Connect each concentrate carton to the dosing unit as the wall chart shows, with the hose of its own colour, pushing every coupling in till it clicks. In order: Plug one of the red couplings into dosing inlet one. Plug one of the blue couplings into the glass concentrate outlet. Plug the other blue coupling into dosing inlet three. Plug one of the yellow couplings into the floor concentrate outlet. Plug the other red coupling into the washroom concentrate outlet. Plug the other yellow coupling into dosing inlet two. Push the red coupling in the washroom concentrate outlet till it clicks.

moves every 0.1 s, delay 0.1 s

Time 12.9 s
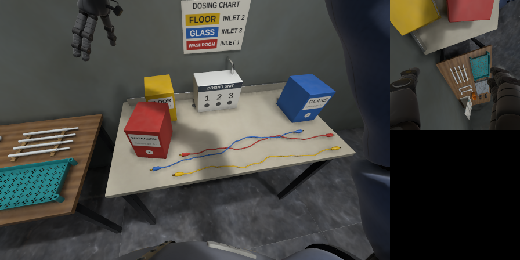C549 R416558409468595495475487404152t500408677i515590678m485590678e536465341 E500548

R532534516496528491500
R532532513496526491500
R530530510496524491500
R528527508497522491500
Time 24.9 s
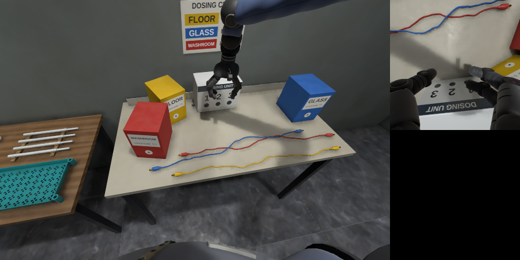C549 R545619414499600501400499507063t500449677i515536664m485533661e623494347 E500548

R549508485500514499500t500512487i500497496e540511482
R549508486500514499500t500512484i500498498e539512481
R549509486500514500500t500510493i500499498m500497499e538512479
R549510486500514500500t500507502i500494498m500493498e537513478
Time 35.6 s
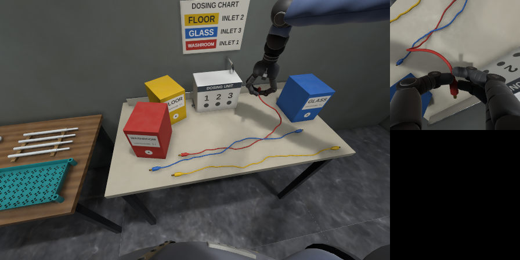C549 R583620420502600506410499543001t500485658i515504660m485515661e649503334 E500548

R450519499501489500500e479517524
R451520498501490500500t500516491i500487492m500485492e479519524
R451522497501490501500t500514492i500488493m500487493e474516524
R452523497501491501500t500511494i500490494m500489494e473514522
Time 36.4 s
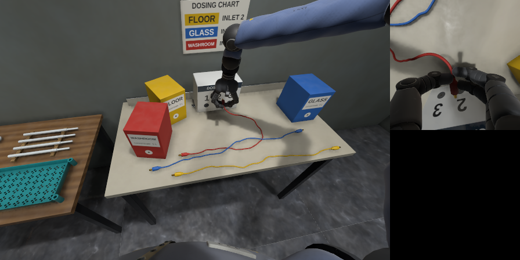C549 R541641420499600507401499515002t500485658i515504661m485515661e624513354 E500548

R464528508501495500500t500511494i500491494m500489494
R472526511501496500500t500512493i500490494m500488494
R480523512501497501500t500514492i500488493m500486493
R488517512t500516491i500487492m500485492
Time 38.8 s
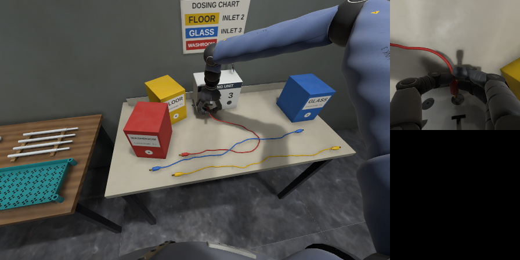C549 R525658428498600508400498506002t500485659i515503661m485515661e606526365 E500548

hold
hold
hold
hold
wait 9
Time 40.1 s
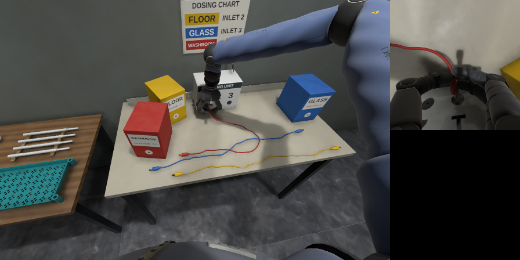C549 R525658428498600508400498506002t500485658i515504661m485515661e606526365 E500548

hold
hold
R499499500499498500500
R498499500498496499500
R498499500497496499500
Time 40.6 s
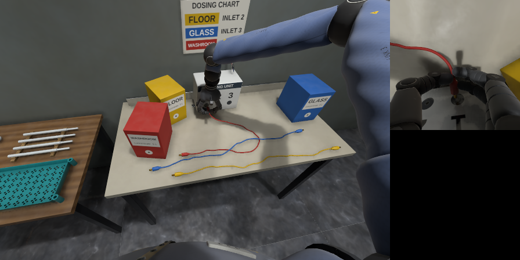C549 R524658428498600506400498503002t500485658i515504661m485515661e605526365 E500548

R498498500497497499500
R499498501
R499499501t500509496
R499499502
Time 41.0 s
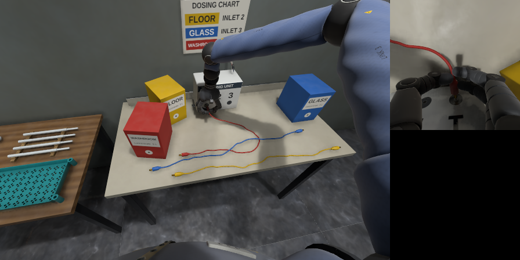C549 R524658429499600503400499500002t500485658i515504661m485515661e603526366 E500548

R498498505e494501502
R497498508e491501503
R496498510t500510495i500492495m500490495e491503503
R497498511e492504503
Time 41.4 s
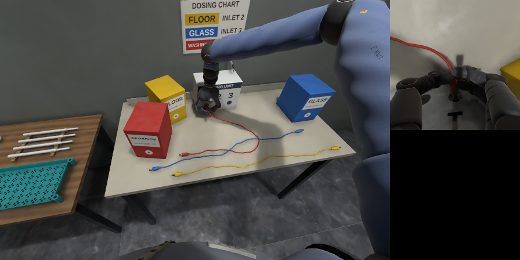C549 R524658432499600503400499500002t500485658i515504661m485515661e600526367 E500548

R497499511t500511494i500490494m500488494e492505503
R497498510t500513493i500489493m500487493e494503502
R498499506t500515491i500487491m500486492
R499498501t500516490i500486490m500484491
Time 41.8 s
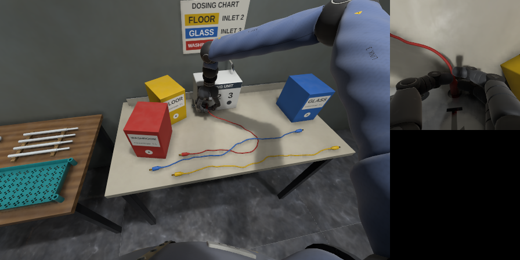C548 R523658434499600503400499500002t500485658i515504661m485515661e598527368 E500548

R499498498t500518489i500485489m500483490
R499498498
R499498498
hold
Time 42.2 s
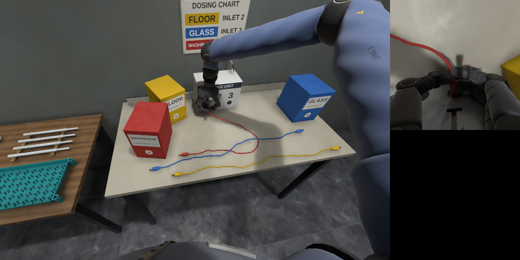C549 R523658433499600503400499500001t500485658i515504661m485515661e599526367 E500548

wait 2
Rt500516491i500487491m500485492
Rt500508494i500496494m500492494
Rt500493499i500514498m500506498
Rt500483502i500520499m500516499
Rt500481501i500526500
Rt500485501m500513500
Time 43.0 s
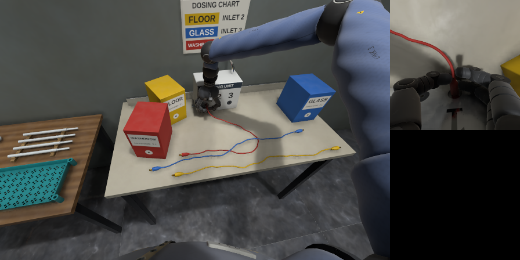C549 R523658433499600503400499500022t500476658i515517659m485523660e599526367 E500548

Rt500494500i500511500m500506500
Rt500499500m500502500
Ri500501500
Rt500501500
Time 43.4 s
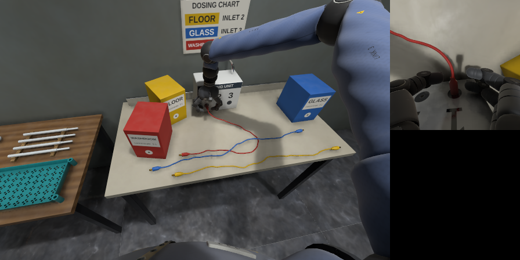C549 R523658433499600503400499500043t500466659i515532660m485532660e599526367 E500548

hold
hold
hold
R499498499
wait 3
R500498499
R500497498
R500492496
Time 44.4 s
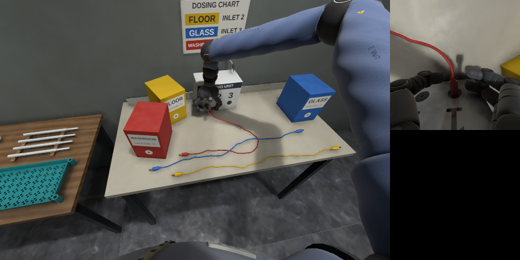C549 R524658433499600503400499500042t500467659i515532660m485532660e599526367 E500548

R501486492500501500500
R507480488500502500500
R515478485500504500500
R527480483500508500500e530489487
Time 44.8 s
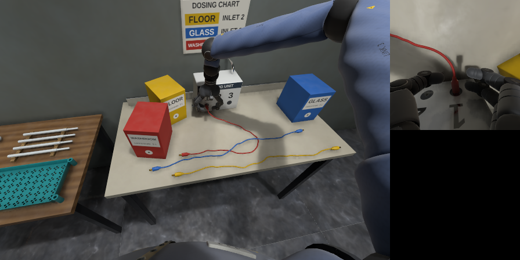C549 R525653430499600503400499502042t500467659i515532660m485532660e603523365 E500548

R538485482500511500500e536491484
R545491484499512500500
R549497485499513500500
R551500486499514499500e540505481
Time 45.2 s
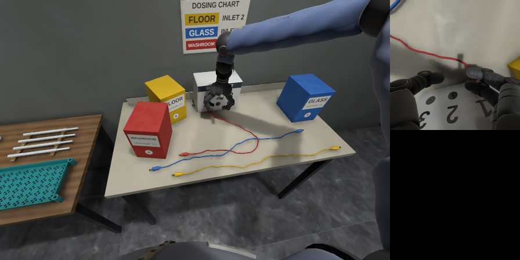C549 R541647423499600504401498517042t500467659i515532660m485532660e619519358 E500548

R551502486499515499500e537503480
R551502487499515499500
R552503487500514499500
R551503487500514500500e536508476
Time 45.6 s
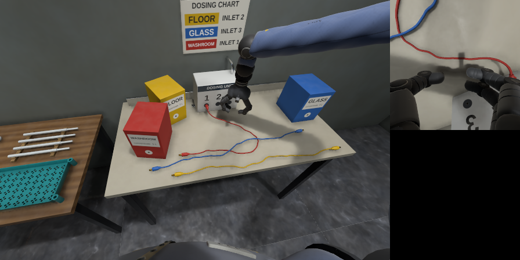C549 R563648418500600503408499538042t500467659i515532660m485532660e637520348 E500548

R551503487499514500500e533507476
R551502488499514499500e531506476
R551503487500515499500e531509475
R551503487500515499500e530509474
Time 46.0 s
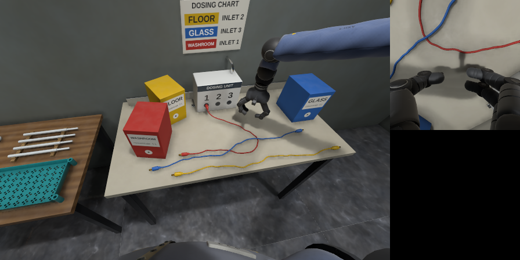C549 R586650412501600503418499557042t500467659i515532660m485532660e653522337 E500548

R551504487500514499500e528510474
R551503488500514499500e526509474
R551503487500514499500e525509473
R551503487500514500500e524509472
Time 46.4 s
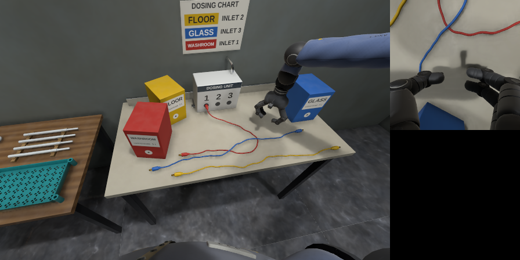C549 R612653407502600502435499576042t500467659i515532660m485532660e669527321 E500548

R551504488499514500500
R550505488499514499500
R548507488500514499500
R543510489500512499500e514510481
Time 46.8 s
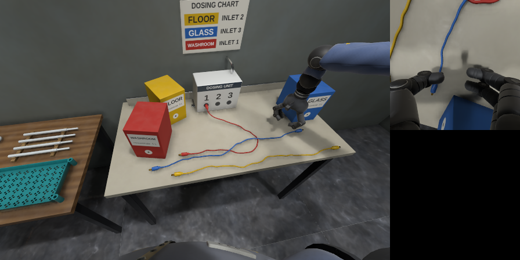C549 R635655401502600501452500588042t500467659i515532660m485532660e679531309 E500548

R535513491500510499500e509509488
R523515494500507499500e505508494
R513515496500504499500
R505509498
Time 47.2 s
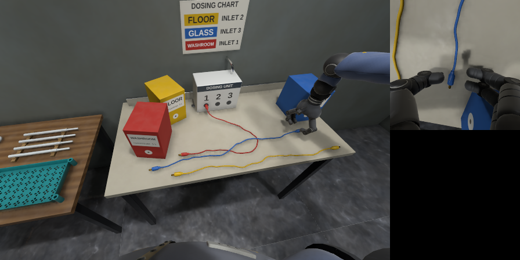C548 R648662398502600500465500594042t500467659i515532660m485532660e681534305 E500548

hold
hold
hold
hold
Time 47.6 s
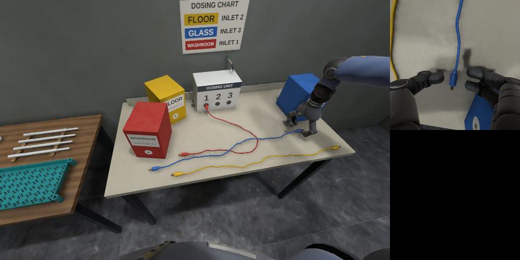C549 R649664398503600500465500594042t500467659i515532660m485532660e681534305 E500548

hold
hold
R498498499
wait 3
R500504499t500506500i500495500m500495500
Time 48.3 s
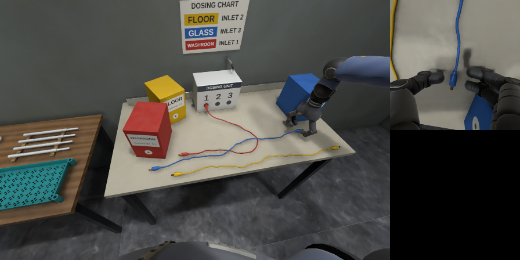C548 R649664398503600501465500594042t500467659i515532660m485532660e681534305 E500548

R500510499
R499511498500499500500m500495500
R499509498t500503500i500495500m500495500e501512501
R499507499i500495500m500495500e503514498
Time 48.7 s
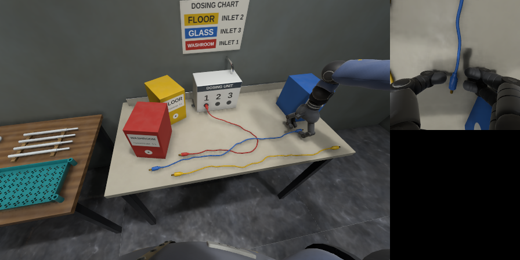C549 R649668398503600500465501594033t500472659i515528660m485527660e681536306 E500548

R499504499t500502500m500495500e502513499
R499501499t500503500i500495500m500495500e501508500
Rt500503500i500496501m500495500e500504501
R499500499t500503500i500496501m500495500
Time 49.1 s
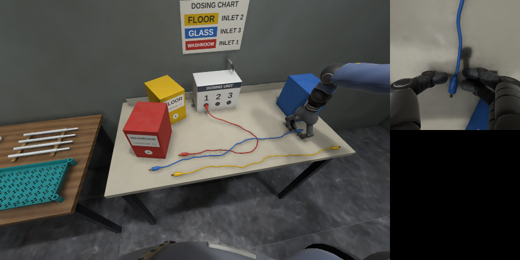C548 R649670398503600501464500593025t500474659i515522659m485522660e682541305 E500548

Rt500504500i500496501m500495500
Rt500504500i500496501m500495500
Rt500504500i500496501m500495500
Rt500504500i500496500m500495500
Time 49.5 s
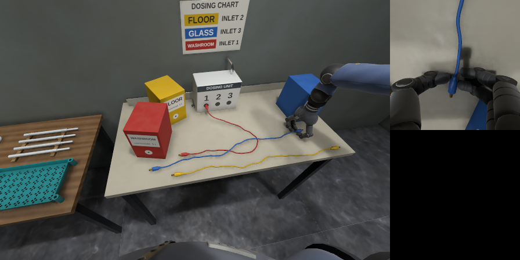C548 R649671398503600501464500593015t500479658i515518659m485516660e682541305 E500548

Rt500499500i500496500m500501500
Ri500495501m500501500
hold
Ri500496500
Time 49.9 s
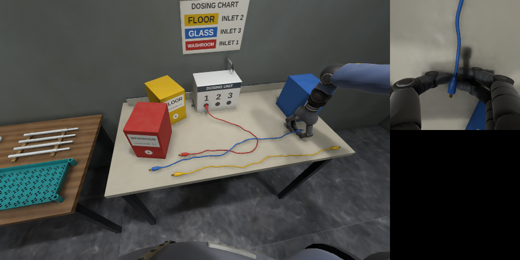C548 R649670398503600501464500593012t500479658i515512660m485515660e682541305 E500548

Ri500496500
Ri500496500
Ri500496501
Ri500496501
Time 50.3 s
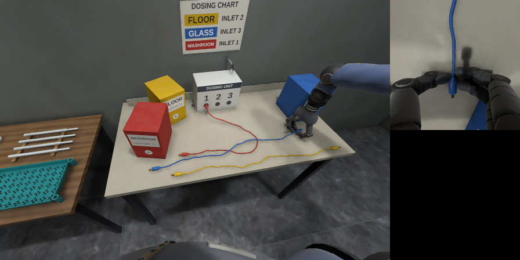C548 R649671398503600501464500593010t500479658i515509659m485515660e682541305 E500548

Ri500496500
Rt500502500i500501500
Rt500509496i500496497m500494497
Rt500515493i500491495m500489495
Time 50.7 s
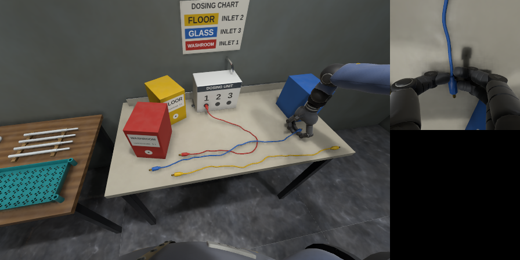C548 R649671398503600501464500593009t500479658i515506659m485515660e682541305 E500548

Rt500519490i500487492m500485492
hold
Ri500488493m500485493
Rt500514492i500490494m500486494
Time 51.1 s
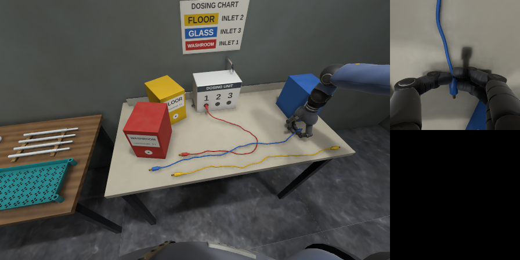C548 R649671398503600501464500593002t500484657i515503658m485514659e682541305 E500548

Rt500516491i500488494m500485493
Rm500484493
hold
Rt500517490
hold
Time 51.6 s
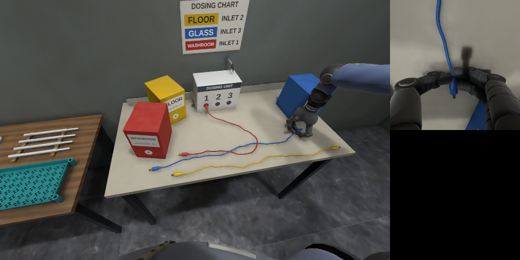C548 R649671398503600501464500593001t500484658i515503658m485514660e682541305 E500548

hold
hold
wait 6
Ri500487493m500484492
hold
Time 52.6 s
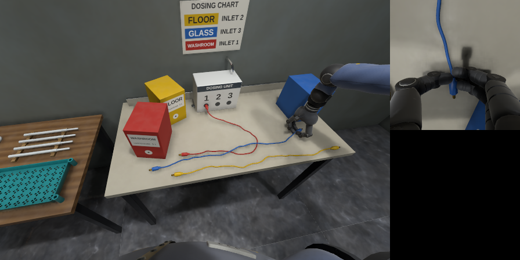C548 R649671398503600501464500593001t500485658i515503658m485514660e682541305 E500548

hold
hold
hold
hold
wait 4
